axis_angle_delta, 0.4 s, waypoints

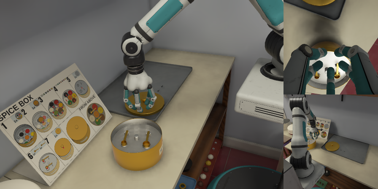R 487 316 153, -5 -2 -100, -87 48 3, 37, tips 0 -27 147, 25 -8 147, 15 21 146, -16 21 146, -25 -8 146. Base. Camera 1 960 708, 51 -68 -53, -83 -55 -9

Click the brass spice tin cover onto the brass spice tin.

position: 8.2 -12.2 -1.8; rotation: 0.34 -0.94 0.00 2.2; gripper: 3.6; thumb: 0.0 0.0 0.0; index: 0.0 0.0 0.0; middle: 0.0 0.0 0.0; ring: 0.0 0.0 0.0; little: 0.0 0.0 0.0
base: 0.0 0.0 0.0
